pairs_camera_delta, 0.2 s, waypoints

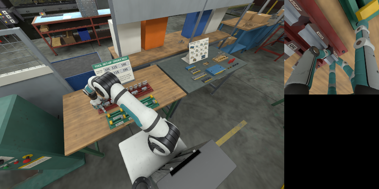R -420 118 949, 0 61 79, -88 38 -29, 20, tips 0 -18 145, 97 -32 142, 8 16 145, -8 16 145, -96 -32 141. Camera 877, 0 -61 -79

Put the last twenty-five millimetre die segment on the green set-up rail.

position x=+0 y=-24 z=-32 rotation rx=-0.2 ry=-0.2 rz=+0.0 grip=-13 thumb thumb_x=+0 thumb_y=+29 thumb_z=-22 index index_x=+3 index_y=-1 index_z=-2 middle middle_x=-8 middle_y=-25 middle_z=-16 ring ring_x=+8 ring_y=-26 ring_z=-17 little little_x=+4 little_y=+2 little_z=+3
